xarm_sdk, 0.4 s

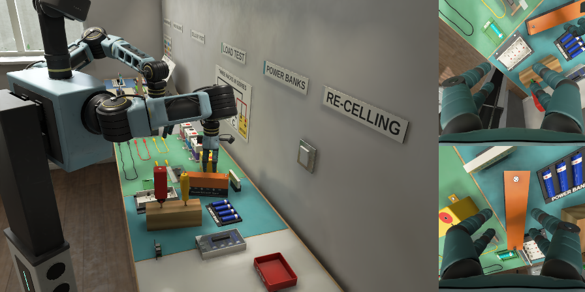R 510 -169 129, 0 0 -100, -81 -59 0, 57, tips 19 -37 131, 19 37 131, -19 37 131, -19 -37 131. L 353 -49 286, -1 2 -100, 28 -96 -2, 62, tips 19 39 131, 19 -39 131, -19 -39 131, -19 39 131. Base. Camera -382 -948 762, 70 58 -42, 65 -76 3
right.set_servo_cartesian([510.4, -169.5, 128.8, 180.0, 0.1, -53.6])
right.set_gripper_position(436)
right.move_thumb(18.7, -36.9, 131.1)
right.move_index(18.6, 36.6, 130.9)
right.move_middle(-18.6, 36.8, 131.0)
right.move_ring(-18.6, -36.8, 131.0)
left.set_servo_cartesian([352.9, -48.7, 285.9, -178.9, 0.1, 16.0])
left.set_gripper_position(468)
left.move_thumb(18.8, 38.6, 130.9)
left.move_index(18.6, -39.1, 130.8)
left.move_middle(-18.6, -38.8, 130.6)
left.move_ring(-18.6, 39.1, 130.7)
base.move(0.0, 0.0, 0.0)

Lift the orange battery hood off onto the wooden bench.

right.set_servo_cartesian([506.1, -170.5, 118.8, 180.1, 0.2, -53.6])
right.set_gripper_position(440)
right.move_thumb(18.7, -36.7, 131.3)
right.move_index(18.6, 37.1, 130.9)
right.move_middle(-18.6, 37.3, 131.0)
right.move_ring(-18.6, -37.3, 131.0)
left.set_servo_cartesian([352.7, -49.4, 285.8, -178.9, 0.1, 16.0])
left.set_gripper_position(474)
left.move_index(18.6, -39.3, 130.8)
left.move_middle(-18.6, -39.1, 130.6)
left.move_ring(-18.6, 39.0, 130.8)
base.move(0.0, 0.1, 0.0)
